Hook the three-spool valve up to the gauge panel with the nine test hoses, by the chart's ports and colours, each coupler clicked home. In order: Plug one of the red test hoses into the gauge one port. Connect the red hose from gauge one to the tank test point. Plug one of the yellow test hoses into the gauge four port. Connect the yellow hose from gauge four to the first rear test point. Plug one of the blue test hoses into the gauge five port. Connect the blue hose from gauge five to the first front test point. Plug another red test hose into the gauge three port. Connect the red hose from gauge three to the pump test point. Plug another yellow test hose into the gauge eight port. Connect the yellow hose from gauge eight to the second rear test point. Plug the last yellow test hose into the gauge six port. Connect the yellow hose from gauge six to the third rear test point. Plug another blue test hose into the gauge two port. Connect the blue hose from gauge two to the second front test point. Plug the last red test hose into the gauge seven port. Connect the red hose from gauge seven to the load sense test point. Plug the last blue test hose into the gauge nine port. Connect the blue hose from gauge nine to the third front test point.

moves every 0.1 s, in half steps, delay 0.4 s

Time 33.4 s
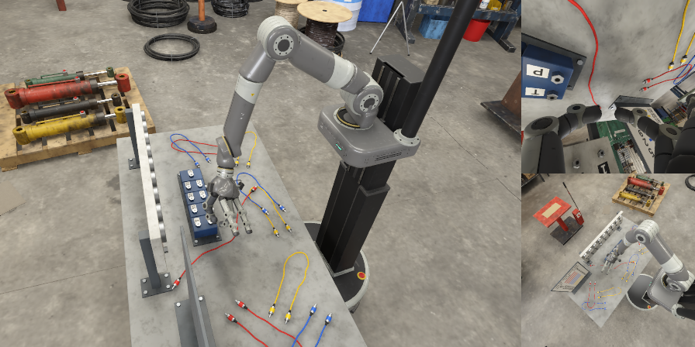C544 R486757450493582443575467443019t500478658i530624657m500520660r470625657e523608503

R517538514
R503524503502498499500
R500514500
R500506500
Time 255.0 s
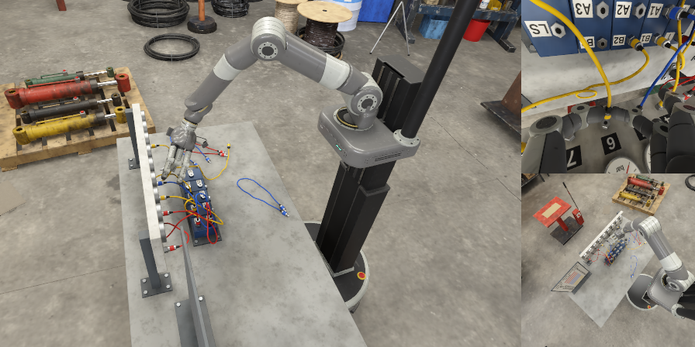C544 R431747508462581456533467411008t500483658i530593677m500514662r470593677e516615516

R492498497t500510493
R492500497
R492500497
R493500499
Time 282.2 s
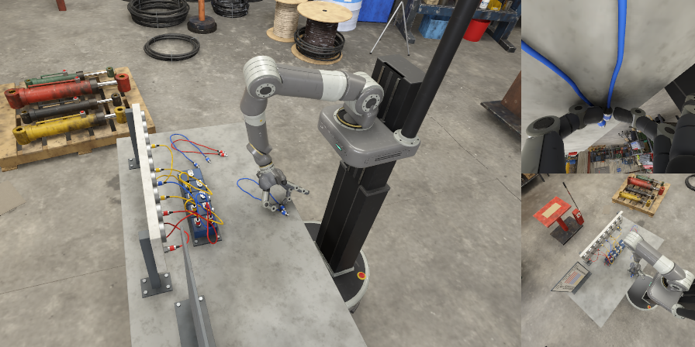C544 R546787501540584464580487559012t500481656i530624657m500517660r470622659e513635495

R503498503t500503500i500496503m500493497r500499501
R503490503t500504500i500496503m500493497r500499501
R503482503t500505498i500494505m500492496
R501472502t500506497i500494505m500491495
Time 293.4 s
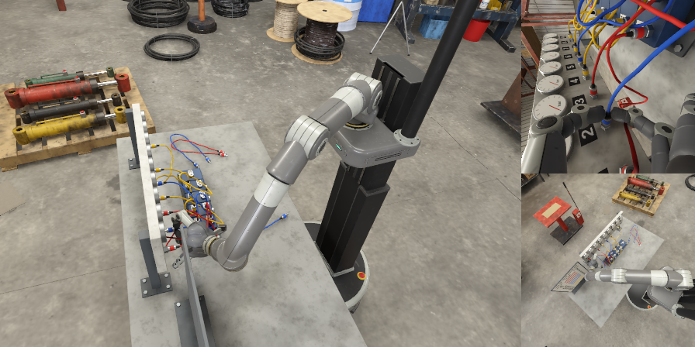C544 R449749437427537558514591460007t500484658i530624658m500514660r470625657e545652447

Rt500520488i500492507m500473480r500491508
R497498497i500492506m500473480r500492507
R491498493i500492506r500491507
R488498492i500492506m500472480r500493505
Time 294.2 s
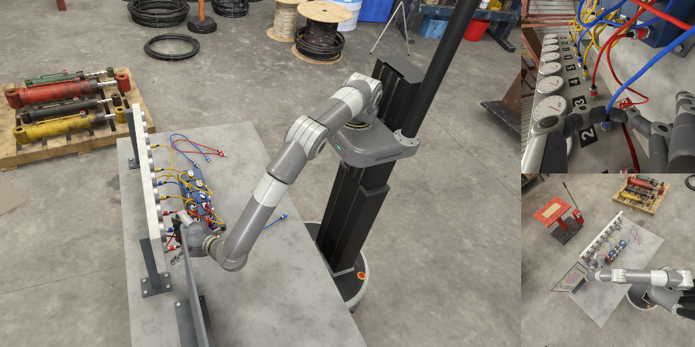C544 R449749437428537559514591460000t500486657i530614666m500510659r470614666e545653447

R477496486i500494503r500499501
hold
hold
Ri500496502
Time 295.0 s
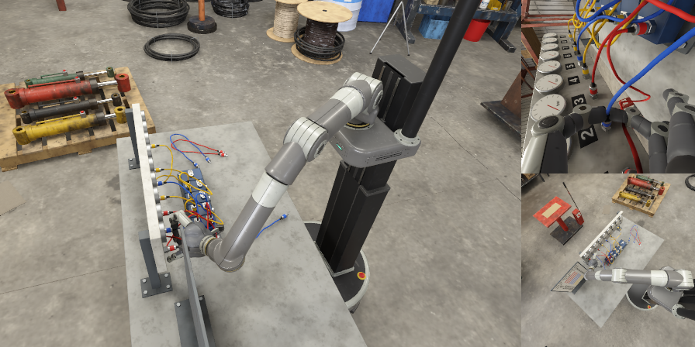C544 R447749437428537559514591460000t500487657i530599674m500510659r470606671e544654447

R502498495
R507498495
R507498497
hold
hold
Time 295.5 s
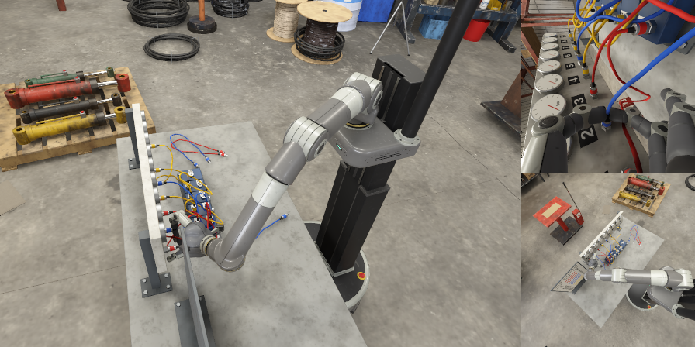C544 R447749437428537558514591460000t500487657i530597676m500510659r470606672e545653447

Ri500499500m500472480r500503498
Rt500512492i500506496m500480486r500505496
Rt500501498i500517490m500496496r500514490
Rt500492501i500522487m500508500
Rt500491501i500520486m500509500
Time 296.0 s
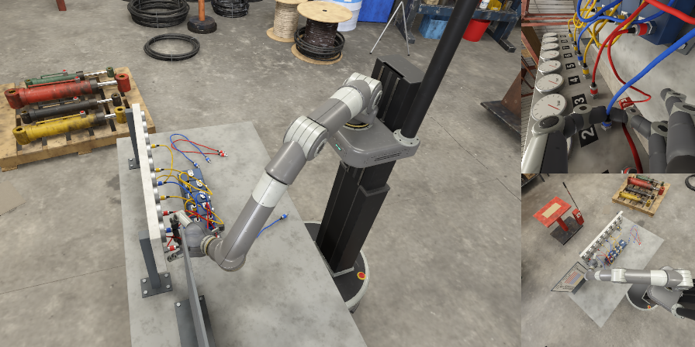C544 R447749437428537558514591460000t500487657i530597676m500510659r470606672e545653447

Rt500491501i500514489m500510501r500506495
Rt500496500m500508501r500505496
Rr500505496
R502496499
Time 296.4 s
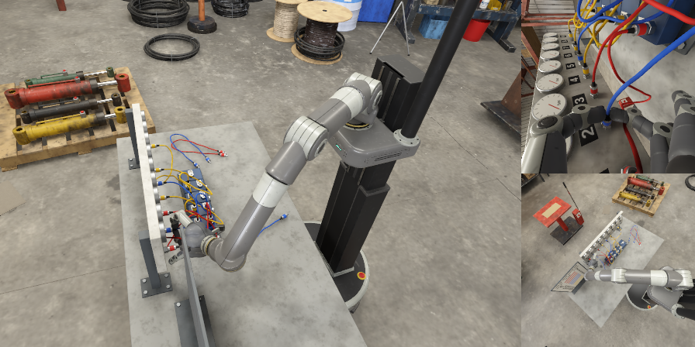C544 R448749436428537558514591460007t500484658i530614666m500513659r470615665e545653447

R517474499t500501500r500505496
R534446498m500499500r500504496
R554416498
R569398498m500498500e537390506
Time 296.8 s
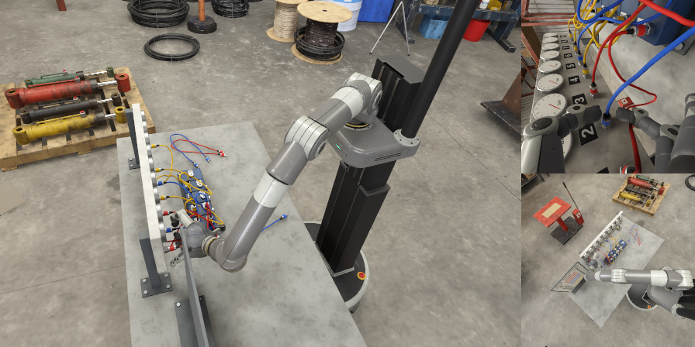C544 R448749436427537558514591460022t500478658i530624657m500523660r470620661e545652447

R580392502498502501500m500497499
R587402510494508502500
R594436525479520507500m500498500
R595474537462534512500
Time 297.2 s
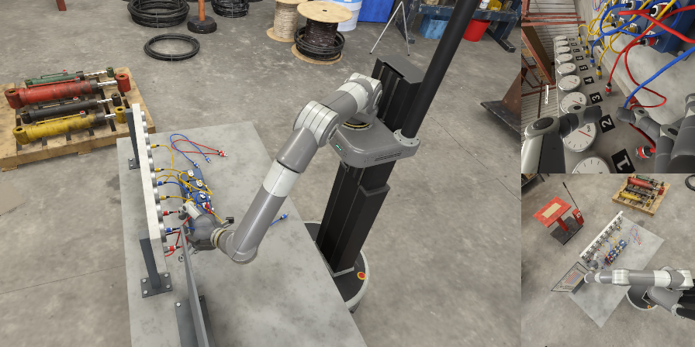C544 R457735436427537558514591460021t500479658i530624657m500523660r470624658e550639446

R582506543451546517500
R568526542447554519500
R560538544447558519500
R558540543450560520500
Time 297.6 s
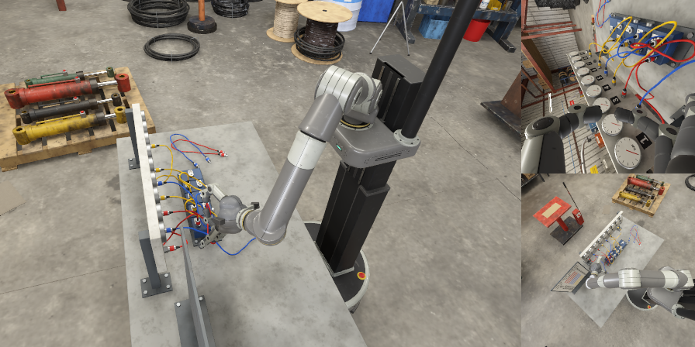C544 R477718439431541559507585448018t500479658i530624657m500520660r470625657e559615450

R558540543453564518500e470484532
R555540541456566519500e467486534
R553542542460568519500
R555542541465568520500
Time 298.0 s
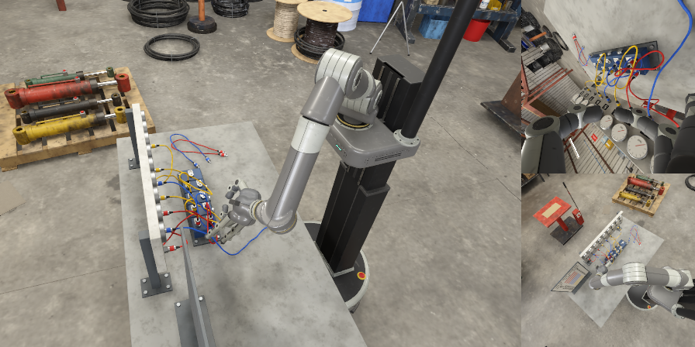C544 R492724449447557563470557424018t500479658i530624657m500520660r470625657e559607456

R557540541469570518500
R555540541473572518500
R553540542477574517500
R556542543479576518500
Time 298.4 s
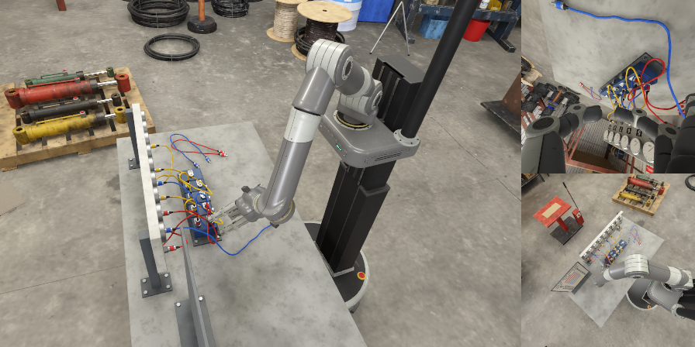C544 R505734458469570564427525437018t500479658i530624657m500520660r470625657e553604463

R555542541483576516500
R556540543489578514500
R554542544495578513500e464510529
R554544544497576512500
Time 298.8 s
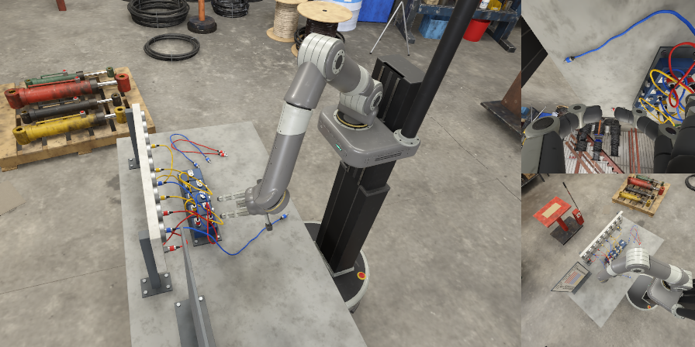C544 R518743467492579560402503483018t500479658i530624657m500520660r470625657e548603468

R562550547500572509500
R565556550503562507500
R552562540504542505500
R538560527501522502500
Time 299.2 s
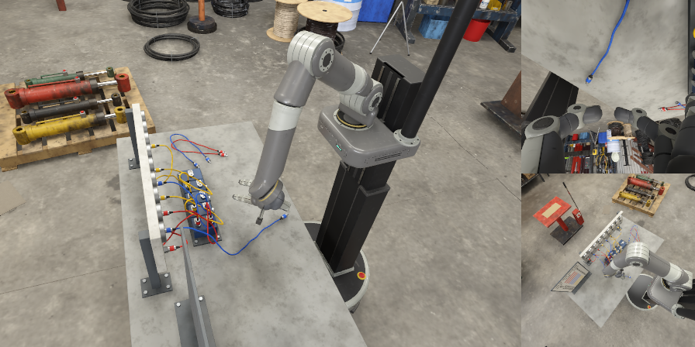C544 R531753476515584553409491541018t500479658i530624657m500520660r470625657e542604473

R521546513
R507530506
R500516500
R498508501
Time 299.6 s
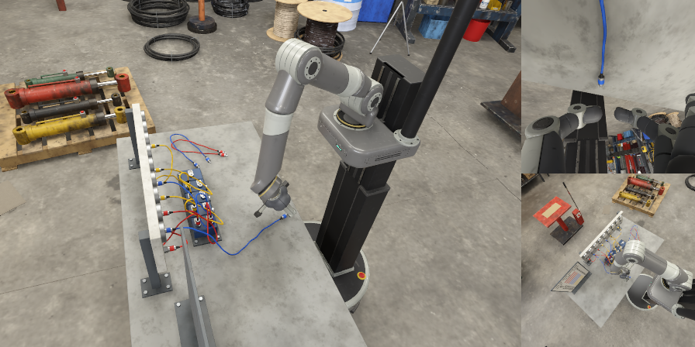C544 R544765485531584545433485573018t500479658i530624657m500520660r470625657e536610475

hold
R500500500
hold
hold
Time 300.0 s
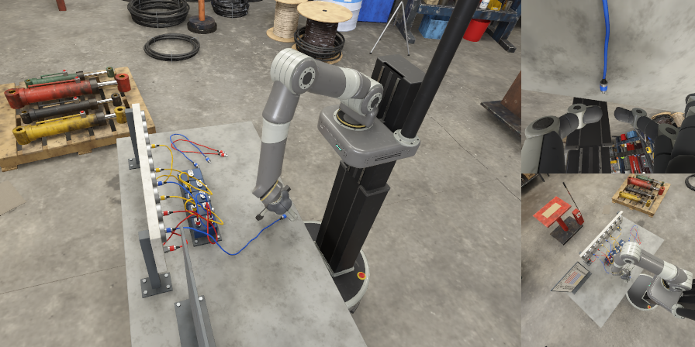C544 R546771486532584545434486574018t500479658i530624657m500520660r470625657e533616473

hold
R498522501
R498546501500498500500
R500556500e484554483
R499556498500498500500e484552487
R500546500
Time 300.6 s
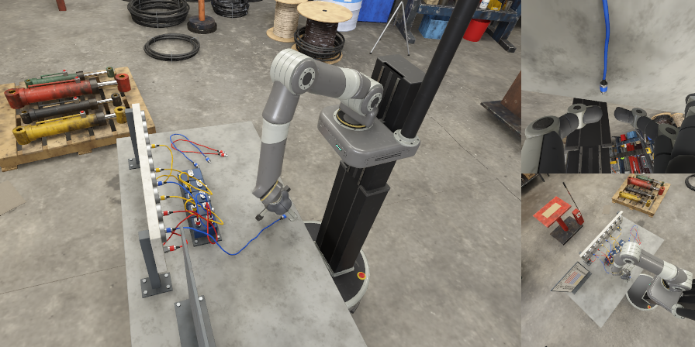C544 R545772486531584544434486573018t500479658i530624657m500520660r470625657e533617472

R500534500
R500518500
hold
Rt500502502m500495500
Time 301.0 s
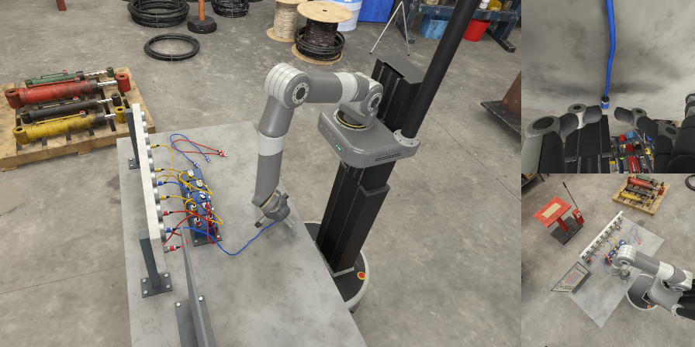C544 R545783486531584545433486573018t500479658i530624657m500520660r470625657e530627469

hold
Rt500502502m500495500
Rt500503501m500495500
Rm500498500
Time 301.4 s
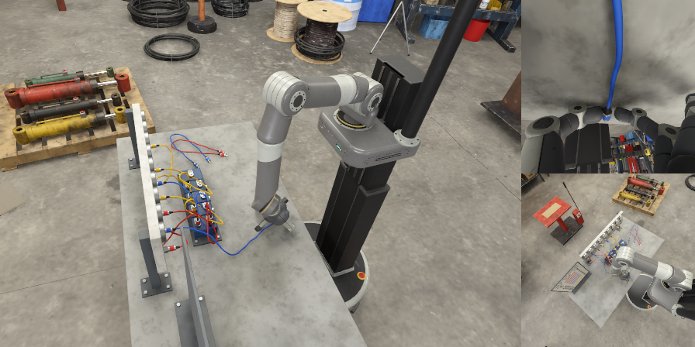C544 R546787486531584545433486573017t500480656i530624657m500520660r470625657e529631468

Rt500501500i500498502m500495497r500498502
R497500503i500496503r500496504
R497492503t500502499i500495504m500494497r500495505
R499482503i500495504r500495504
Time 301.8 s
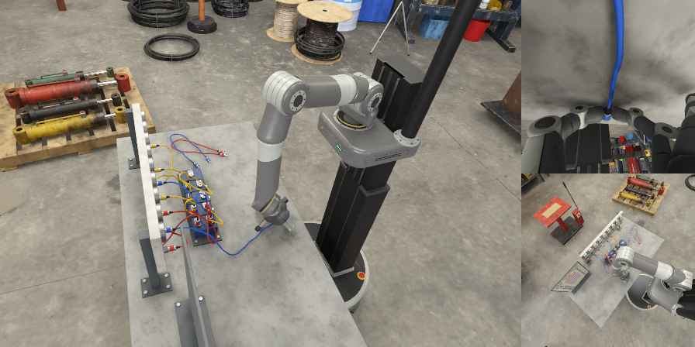C544 R546787486531584545432487573010t500482657i530624657m500515661r470625657e529631468

R500474500t500504498i500496503m500494498r500498502
R500464500i500495504m500493497r500498501
R500450500t500505498i500494505r500495503
R500442500t500506497i500494505m500492496r500494504
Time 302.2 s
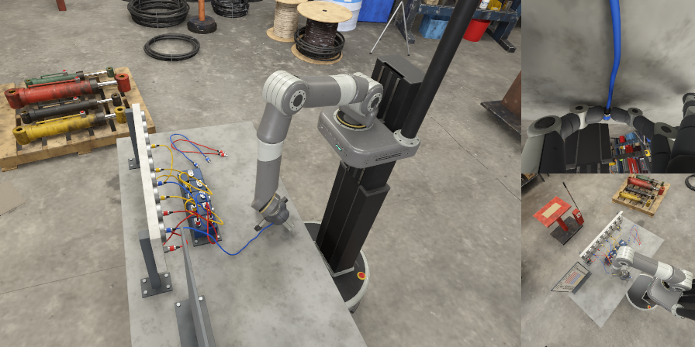C544 R545786486531584545433486573009t500482657i530621660m500513660r470622659e529630469

R500442500i500492505m500491496r500492506
R501452502t500507496i500495503m500490495r500493505
R501466502i500496503m500489494r500492505
R500482500t500508496i500495503m500488494r500494504
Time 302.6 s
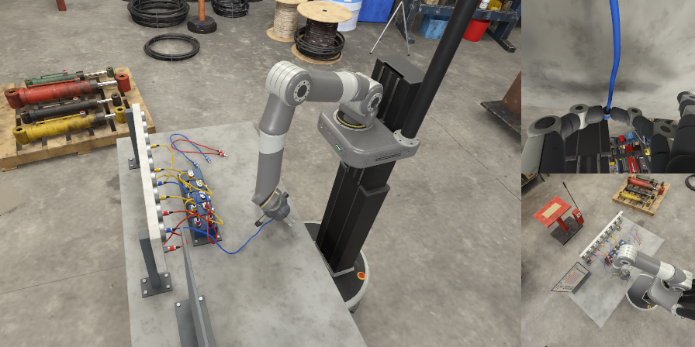C544 R545778486531584545433486573008t500482658i530615664m500513660r470617663e531623470

Rt500509495i500494504r500494504
Ri500496502m500487493r500493504
R500500500t500510495i500495502m500486492r500495503
hold
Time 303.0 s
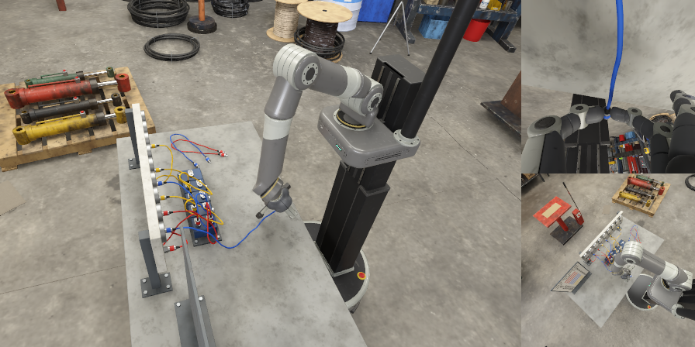C544 R545768486531584545433486572008t500482658i530609669m500513660r470609669e535613473

Ri500494503m500485492r500496502
Rt500510494i500495503r500497501
hold
Ri500497501r500497501
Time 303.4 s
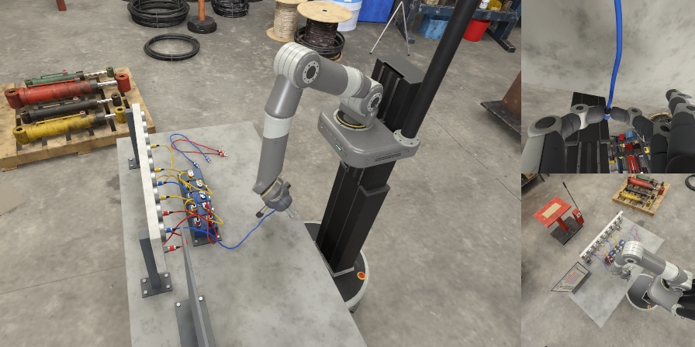C544 R545767486531584545433486573008t500482658i530603672m500513661r470601673e535613474

R492488501e497490512
R479466502
R456454508492504506500
R426456515480512513500
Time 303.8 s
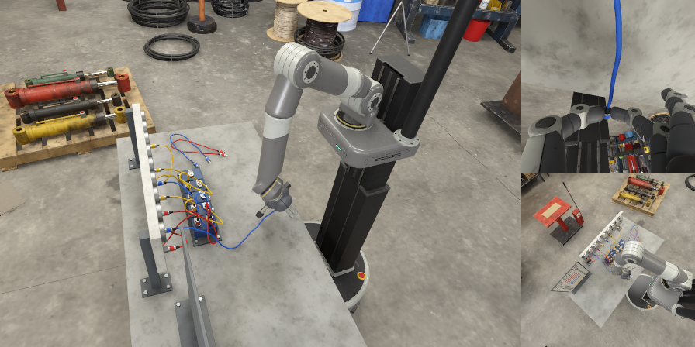C544 R545767486531584545433486573008t500482658i530597676m500513661r470598675e535613474

R409460518468518522500t500511493m500484490r500499501
R412464519460520533500t500512492m500481488
R421468519457522542500t500514491m500478486
R425470517459522546500t500515490m500477485r500499500
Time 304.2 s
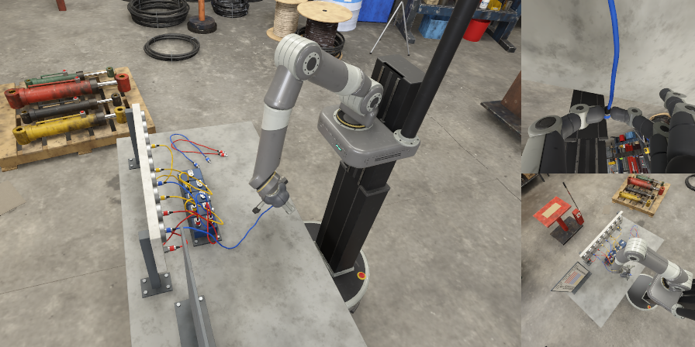C544 R540761486530585543434486574008t500482658i530595676m500513661r470596676e535607479

R426474515462520547500t500516489i500501500m500475484r500501499
R426476515466516547500t500517489i500502499r500502498
R427476512469512548500i500503499m500474483r500504498
R430476511473508549500t500518488
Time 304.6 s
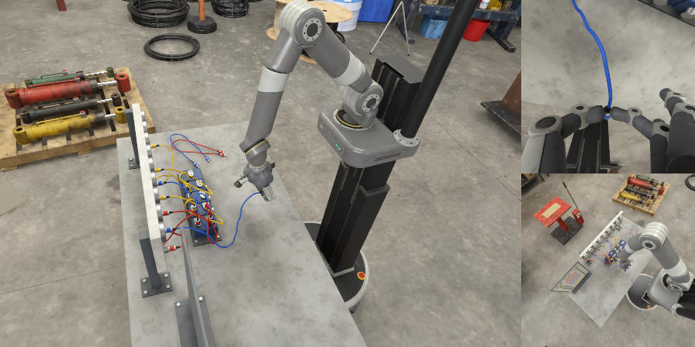C544 R521754490512598514448495585008t500482658i530595676m500513661r470595676e538592499

R430478511476504550500m500473482e481512511
R430482511478500551500e459526535
R429482513478500551500t500519487i500499500m500472480r500499501e443542564
R428482516478502551500e434556583
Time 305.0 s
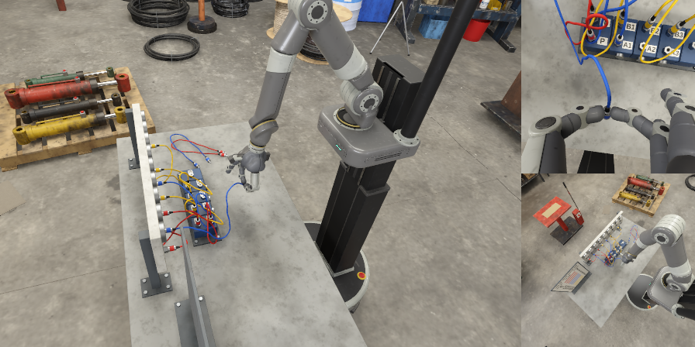C544 R503748492477597488459502591008t500483658i530597675m500513661r470596675e542585509

R425480513478502551500t500519486i500498501m500470479r500498501e431570582
R424492511481500546500
R424522507486500532500t500520486i500498501r500498501
R434552505489500520500
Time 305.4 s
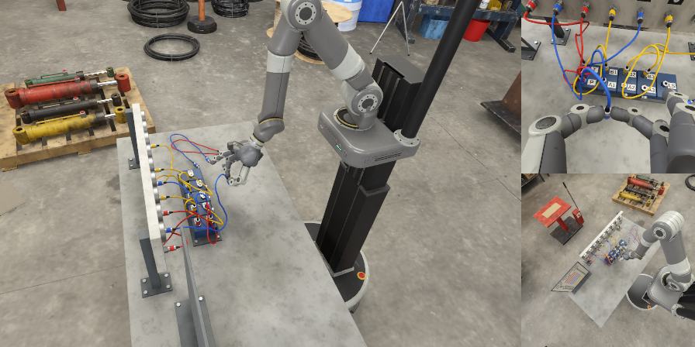C544 R487743495445579474460502592007t500483658i530598675m500513661r470599674e535590516

R459568500
R483568496
R498550494e473556494
R500530496i500499500r500499500e485534496
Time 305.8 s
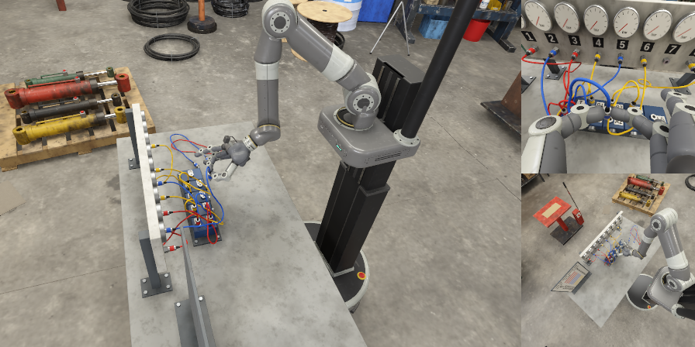C544 R470742497423555466460501592007t500483659i530596675m500513662r470597676e522605530

R501516497r500498500e492518497
R500508500t500517488i500497501m500475483r500497501
Rt500513491i500494503m500480488r500494502
Rt500510493i500496502m500484491
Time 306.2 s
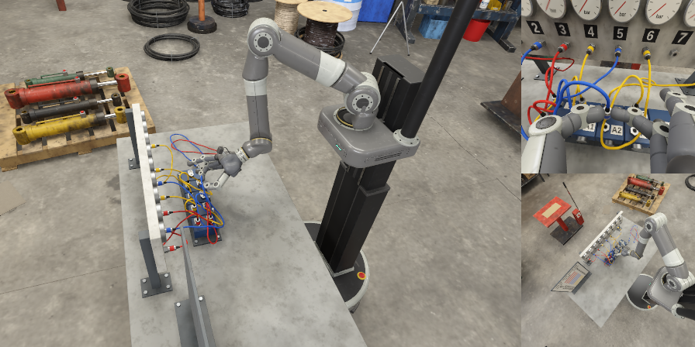C544 R464754497421550465460502592007t500483659i530595676m500513662r470596676e513621533

Ri500499501r500499501
Ri500502499r500502499
hold
Ri500503499r500503499
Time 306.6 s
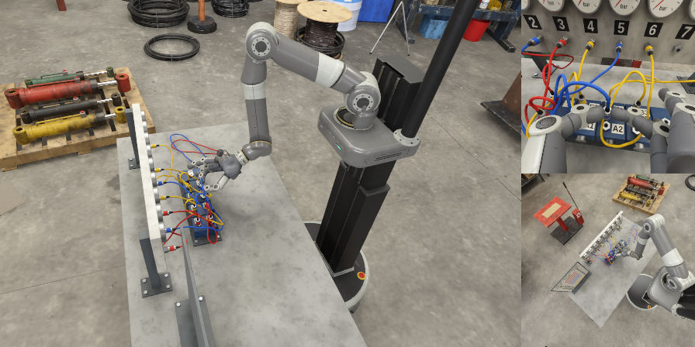C544 R464757497421550465460502592007t500483659i530592677m500513662r470593677e512624533

R502504499504500498500
R504512500513496490500
R506518499520494485500
R504518498t500512492m500482489
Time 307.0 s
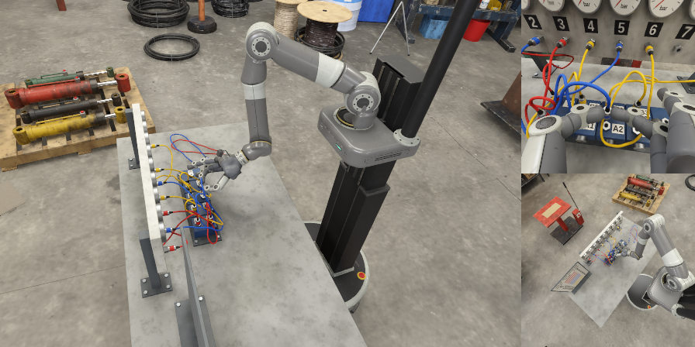C544 R464757497421551465460502592008t500483658i530592677m500514662r470592677e512624533

R500518500t500514491m500479487
R499516503t500512492i500499500m500482489r500499500
R498510501t500510493m500484491
R502508499502500499500
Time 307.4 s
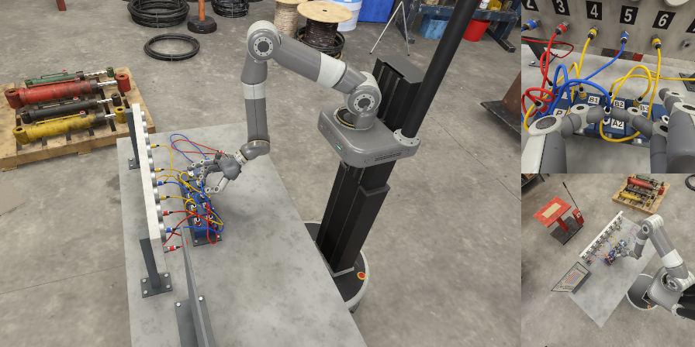C544 R465760497426559467457496590008t500483658i530594677m500514662r470594677e513621527

R502508499i500501500r500501500
R500508500
R500508500
R500508500t500511493m500482490
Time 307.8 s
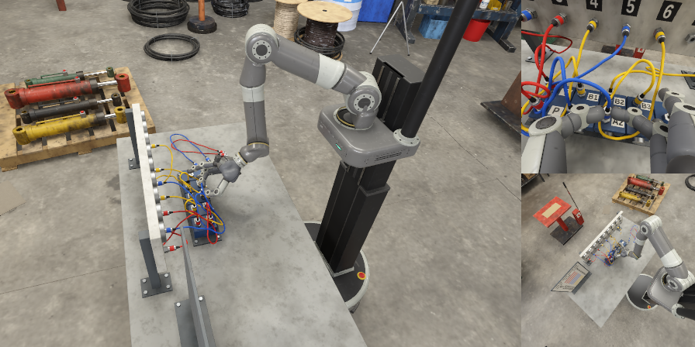C544 R465763497426559468457496590008t500483658i530593677m500514662r470593677e512623527

R500510500t500513491m500479487
R500512500t500515490i500500499m500476484
R500510500t500517490m500472480
Rt500518489m500469478
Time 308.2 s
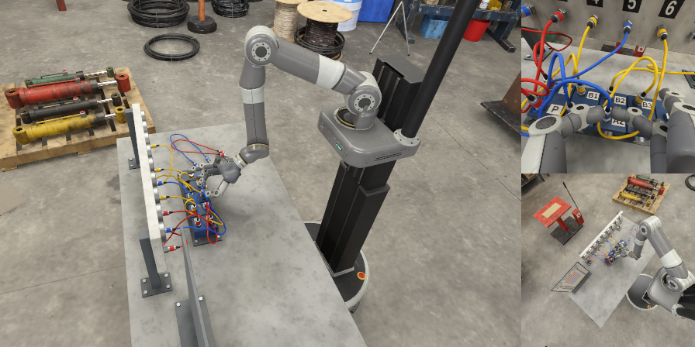C544 R465764497426559468457495590008t500483658i530594677m500514662r470595677e511624526

Rt500519488i500501500m500468476
hold
hold
R500506500i500501500m500469477r500501499
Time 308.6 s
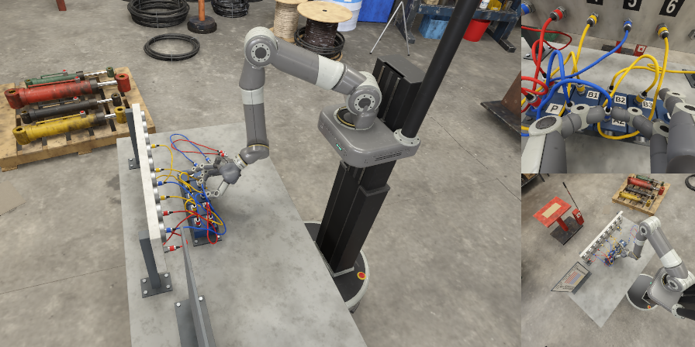C544 R465765497426559468457495590008t500483658i530594676m500514662r470594677e511625526

R500502500t500513493i500510495m500478485r500511494
R500500500t500503497i500523486m500493494r500523486
R498498501498500501500t500498500i500522486m500503498r500522486
R492496497489502509500t500498500i500519487m500504498r500516489
R485494496482506519500t500498500i500512491r500511491
hold
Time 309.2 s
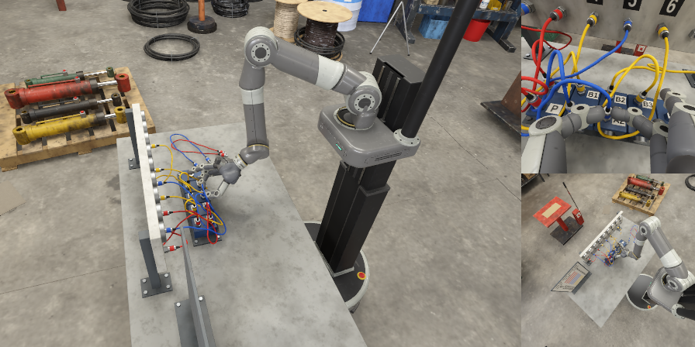C544 R465765497426560468457495590007t500483658i530597675m500514662r470596676e511625526

R497500499495502504500r500506496
hold
R500500500t500505500m500496500
Rm500495500
